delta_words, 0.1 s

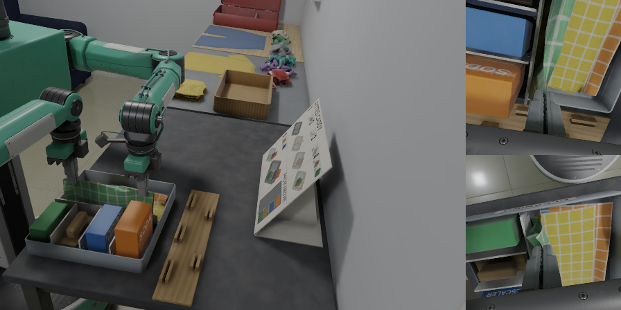R -355 598 761, 0 100 -2, 13 2 99, 2. L -168 596 733, 1 100 -1, 12 1 99, 2. Base. Camera 1523, 6 53 84, 99 -11 0

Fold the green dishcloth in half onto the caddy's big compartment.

R right 1 down 8 away 11 tipnear 1 close 2 L right 1 down 9 away 10 tipnear 1 tipleft 1 close 2 B500500500
